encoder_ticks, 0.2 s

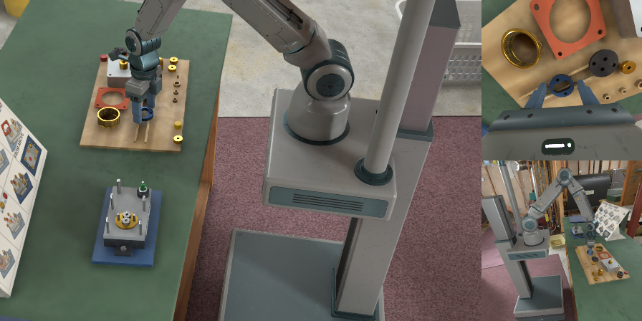R joints -10 42 -25 117 37 29 -24, 500 -76 30, 0 1 -100, -30 -95 -1, 60. Torso joints 511. Base. Camera 194 1416 1286, 2 -73 -68, -99 -10 8
1930,2526,1762,3375,2463,2382,1770,60,511,0,0,2048

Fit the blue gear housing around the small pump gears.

1930,2526,1762,3375,2463,2382,1770,59,511,0,0,2048
